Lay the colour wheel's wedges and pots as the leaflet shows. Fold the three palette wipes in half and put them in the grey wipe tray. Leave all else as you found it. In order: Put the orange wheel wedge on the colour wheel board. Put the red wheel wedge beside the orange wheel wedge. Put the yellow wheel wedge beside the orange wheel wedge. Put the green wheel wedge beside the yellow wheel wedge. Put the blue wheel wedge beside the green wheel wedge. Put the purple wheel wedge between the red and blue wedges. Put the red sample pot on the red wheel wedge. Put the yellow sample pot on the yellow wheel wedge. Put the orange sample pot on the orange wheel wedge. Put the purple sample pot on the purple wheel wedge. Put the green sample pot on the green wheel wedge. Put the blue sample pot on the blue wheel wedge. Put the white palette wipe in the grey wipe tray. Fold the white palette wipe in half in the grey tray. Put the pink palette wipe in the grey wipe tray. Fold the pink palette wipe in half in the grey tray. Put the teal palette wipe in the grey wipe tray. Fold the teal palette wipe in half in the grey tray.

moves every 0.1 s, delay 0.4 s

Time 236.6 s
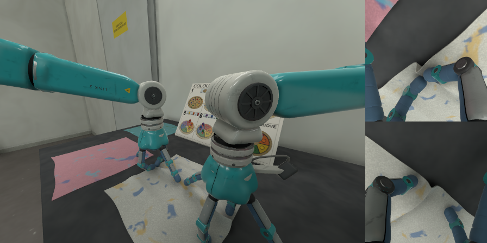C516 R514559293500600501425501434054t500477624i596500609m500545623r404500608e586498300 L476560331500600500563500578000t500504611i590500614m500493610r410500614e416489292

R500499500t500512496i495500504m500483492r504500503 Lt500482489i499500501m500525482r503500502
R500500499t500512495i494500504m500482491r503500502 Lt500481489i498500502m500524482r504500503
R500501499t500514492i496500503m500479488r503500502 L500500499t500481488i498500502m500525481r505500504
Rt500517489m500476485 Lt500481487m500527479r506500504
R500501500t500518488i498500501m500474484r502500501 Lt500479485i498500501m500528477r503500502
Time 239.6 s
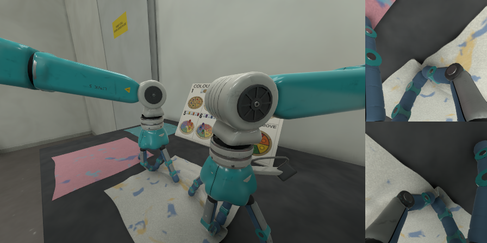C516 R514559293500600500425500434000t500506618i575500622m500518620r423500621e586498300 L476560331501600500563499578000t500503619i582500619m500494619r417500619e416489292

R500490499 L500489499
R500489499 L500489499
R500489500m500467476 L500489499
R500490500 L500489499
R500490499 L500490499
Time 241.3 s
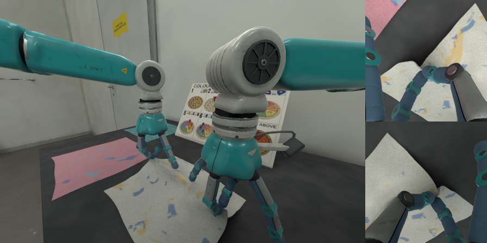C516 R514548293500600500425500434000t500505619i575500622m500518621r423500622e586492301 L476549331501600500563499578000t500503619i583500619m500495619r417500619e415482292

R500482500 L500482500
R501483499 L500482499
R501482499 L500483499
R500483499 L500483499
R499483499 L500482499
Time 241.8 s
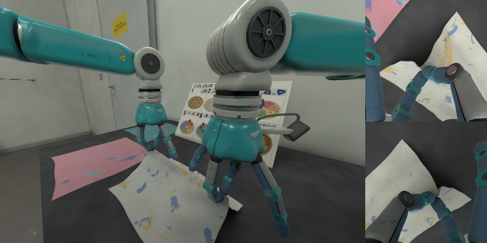C516 R514542293500600500425500434000t500505619i575500622m500518621r423500622e586488301 L476543331501600500562499578000t500503619i583500619m500495619r417500619e414479293

R500483499 L500482499
R500482499 L501482499
R500483499 L500483499
R500483500 L500482499
R500483499 L500482499
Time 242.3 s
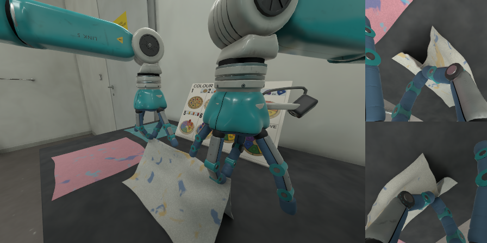C516 R514533293500600500425500434000t500505619i575500622m500518621r423500622e586483302 L475534331500600500562499578000t500503619i583500619m500495619r417500619e414474292

R500482499 L500482499
R500483499 L500483499
R500483499 L500483499
R500484500 L500484499
R500488499 L500488499
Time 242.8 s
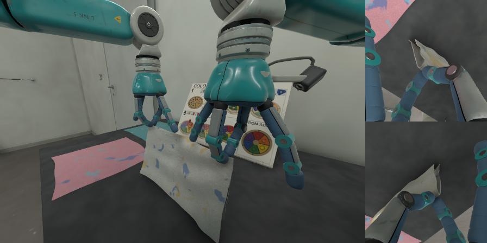C516 R514525293500600500425500434000t500505619i575500622m500518621r423500622e586478302 L476525331501600500562499578000t500503619i583500619m500495619r417500619e414470292

R500491499 L500491499
hold
L500497499
hold
hold
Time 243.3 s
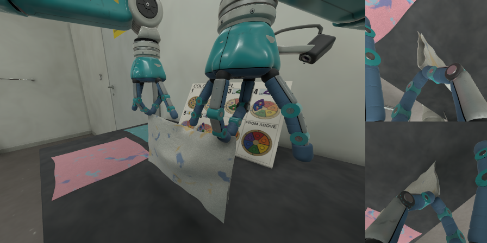C516 R514517293500600500425500434000t500505619i575500622m500518621r423500622e585473302 L476517331501600500562499578000t500503619i583500619m500495619r417500619e414466292

hold
hold
hold
hold
hold
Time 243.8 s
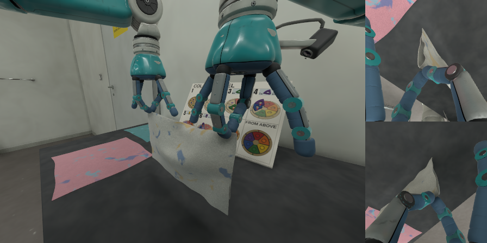C516 R514516293500600500425500434000t500505619i575500622m500518621r423500622e585473302 L475516331501600500562499578000t500503619i583500619m500495619r417500619e414465292

hold
hold
hold
hold
hold
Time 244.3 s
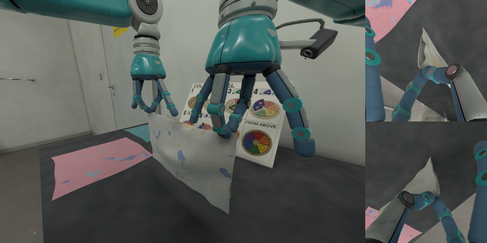C516 R514516293500600500425500434000t500505619i575500622m500518621r423500622e585473302 L475516331501600500562499578000t500503619i583500619m500495619r417500619e414465292

hold
hold
hold
hold
hold
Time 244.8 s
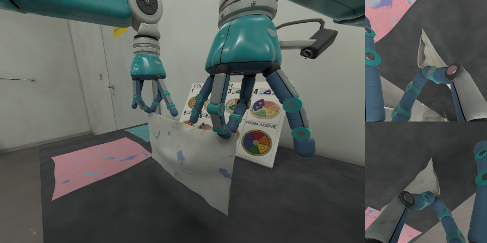C516 R514516293500600500425500434000t500505619i575500622m500518621r423500622e585473302 L476516331501600500562499578000t500503619i583500619m500495619r417500619e414465292

hold
hold
R500495499 L500495499
R500492499 L500492499
R501487500 L501487500
R503485501 L502485500500499500500
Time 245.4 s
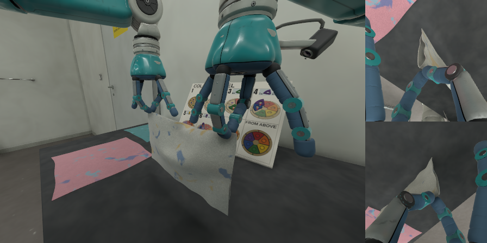C516 R514516293500600500425500434000t500505619i575500622m500518621r423500622e585473302 L476516331501600500562499578000t500503619i583500619m500495619r417500619e414465292

R506487504500496500500 L501487498500496500500
R508491506500493500500 L499490496500493501500
R509493508500491500500 L497493495500491501500
R510495510500489500500 L497495494500489500500
R510496511500489500500e512492495 L498496494500489500500
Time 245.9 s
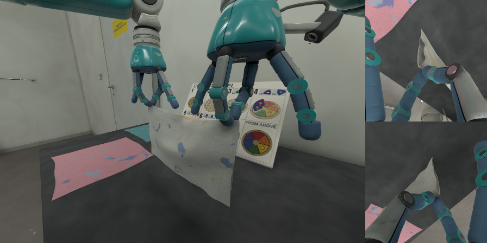C516 R515510294500600500427500432000t500505619i575500622m500518621r423500622e586470302 L476511331501600500560499580000t500503619i583500619m500495619r417500619e415462291

R510496511500489500500e512486494 L499495494500489500500
R510495511501489500500 L499495494500489500500
R510495511501489500500 L500495494501489500500
R510497511500489500500 L500498493500489500500
R509497512500490500500 L500496494500489500500m500528474
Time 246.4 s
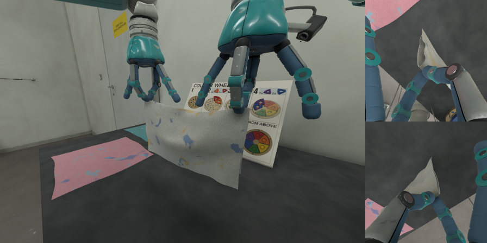C516 R520508300500600500441500419000t500505619i575500622m500518621r423500622e592466299 L475508328500600500544500590000t500503620i583500619m500495619r417500619e413460290

R508496512500490500500 L501496493500489500500
R508496512500489500500 L501496493500489500500
R508496512500489500500 L501496493500490500500
R508496512501489499500 L502496493500490500500
R507496512501489499500t500520482 L502496492500489500500
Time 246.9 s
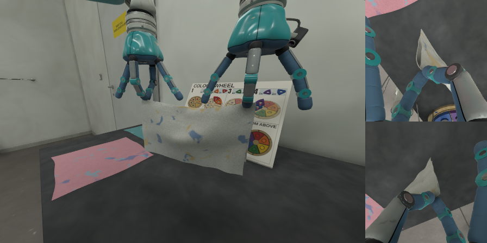C516 R525507306500600500456500410000t500505619i575500622m500517621r423500622e596467298 L475507326500600500527500596000t500503620i583500619m500495619r417500619e412459290

R507496512500489500500 L502496492500489500500
R506496512500489500500 L503496492500489500500
R506496513500489500500e502493498 L504496492500489501500
R505496512500489500500e503489497 L504496492500489501500
R504496509500492500500e501491498 L503497493500491500500t500502504i513500489m500497505r487500490
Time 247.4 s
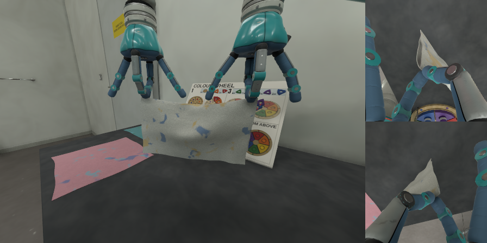C516 R529505313500600501476501403000t500505619i575500622m500518621r423500622e598468297 L476506322500600500507500600000t500503619i583500619m500496619r417500619e411458289

R502498504500496500500
Lt500501503m500499504
L501498500t500498501m500504501
Lt500491495i505500496m500512493
Lt500480486i502500499m500527479r502500502
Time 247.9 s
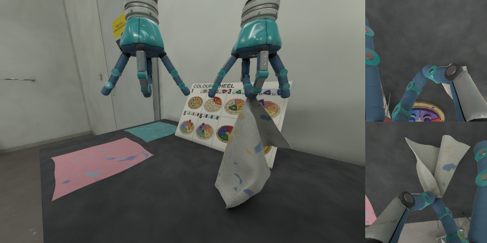C516 R531504320500600500493500400000t500506619i575500622m500518621r423500622e599465296 L477505319500600500489500599000t500505623i589500615m500493622r409500613e412456289

Lt500481487i496500503m500526480r507500505
Lt500488492i493500505m500517488
Lt500496497i495500504m500507496r505500504 B493500500
Lt500498498i494500504m500504497r506500504 B482500500
Lt500498498m500504497 B470500500
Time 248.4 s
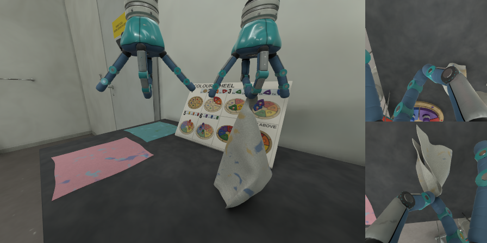C516 R531504320500600500493500400000t500506619i575500622m500518621r423500622e599465296 L478505319500600500489500599000t500503623i593500612m500495623r406500611e412456289

Li499500500r503500502 B459500500
Li500500499m500504498r502500501 B449500500
Li501500499r500500499 B442500500
Lt500498498 B437500500
Lm500504498r498500499 B436500500
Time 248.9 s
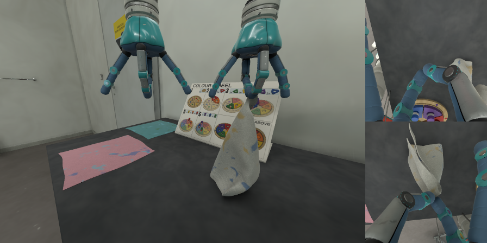C516 R531504320500600500493500400000t500506619i575500622m500518621r423500622e599465298 L478505319500600500489500599000t500504623i585500617m500494623r415500617e412456291

B438500500
Li501500500 B440500500
B448500500
B458500500
B469500500
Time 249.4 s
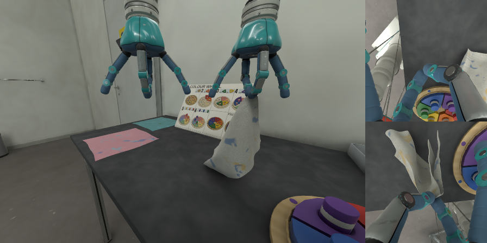C516 R531504320500600500493500400000t500506619i575500622m500518621r423500622e599465300 L478505319500600500489500599000t500505622i586500616m500494623r414500616e412456293

Li501500499 B481500500
Li502500499 B493500499
B499500493
Li500500499 B500500484
Li501500499 B501500473
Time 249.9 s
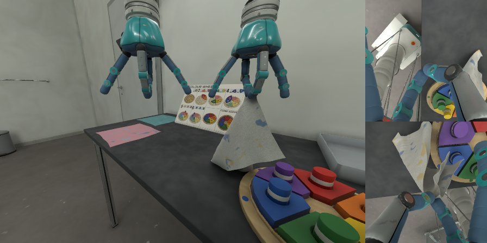C516 R531504320500600500493500400000t500506619i575500622m500518621r423500622e599465298 L478505319500600500489500599000t500505622i587500616m500494623r414500616e412456290

Li501500499 B501499464
R501499499 L501499499i499500501 B501498455
L501500501 B501496448
R501499500 B501495442
Li499500500 B500493437
